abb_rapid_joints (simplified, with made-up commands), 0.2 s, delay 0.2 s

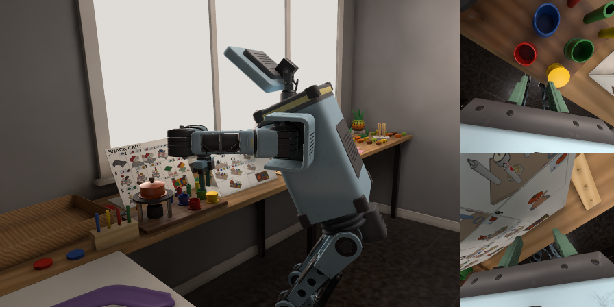R joints 117 87 -94 126 -88 89 -94, 358 -409 153, -2 3 -100, -73 -68 0, 61. L joints 116 24 -99 104 90 -81 78, 455 67 117, -1 -1 -100, -2 -100 1, 40. Torso joints 431. Base. Camera -246 1329 584, 40 -89 -22, -91 -41 -4
T_ROB_R: MoveAbsJ [117.1,87.0,-93.9,125.6,-88.5,89.3,-94.3], v10, fine, tool0;
T_ROB_R: g_MoveTo 61.3;
T_ROB_L: MoveAbsJ [115.7,24.5,-99.0,104.1,90.1,-81.2,78.3], v10, fine, tool0;
T_ROB_L: g_MoveTo 39.7;
Set_torso [431.0];
Set_base [0.0,0.0,0.0];

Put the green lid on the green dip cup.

T_ROB_R: MoveAbsJ [119.8,98.6,-93.7,118.0,-86.0,93.7,-111.3], v300, fine, tool0;
T_ROB_R: g_MoveTo 69.3;
T_ROB_L: MoveAbsJ [116.8,40.1,-100.9,111.9,89.2,-80.6,79.6], v400, fine, tool0;
Set_torso [429.6];
Set_base [0.0,-0.1,0.0];
